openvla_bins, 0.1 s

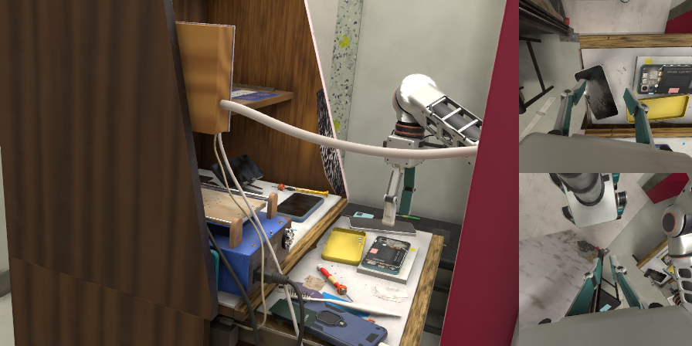R 706 -144 956, -6 96 28, -88 8 -47, 20. L 313 90 1151, -7 96 27, -60 18 -78, 84. Camera 387, 7 -96 -28

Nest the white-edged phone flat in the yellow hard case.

128 128 128 128 128 128 36 130 129 129 128 125 127 156
